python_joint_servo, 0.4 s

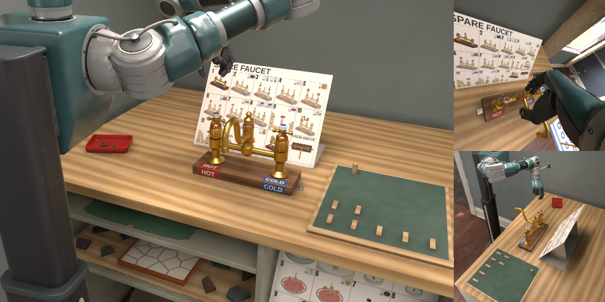R joints 119 46 -110 123 77 -103 125, 473 -178 1177, 0 0 -100, 60 -80 0, 40, tips 15 20 124, 23 75 126, 7 75 125, -10 40 66, -22 39 60. Torso joints 804. Base. Camera -636 -498 1512, 87 22 -45, 25 -97 2
arm.servo_j([2.070, 0.798, -1.915, 2.152, 1.348, -1.798, 2.176])
arm.gripper.move(0.040)
arm.move_thumb(0.015, 0.020, 0.124)
arm.move_index(0.023, 0.075, 0.126)
arm.move_middle(0.007, 0.075, 0.125)
arm.move_ring(-0.010, 0.040, 0.066)
arm.move_little(-0.022, 0.039, 0.060)
torso.move(0.804)
base.move(0.000, 0.000, 0.000)

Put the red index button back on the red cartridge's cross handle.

finish()
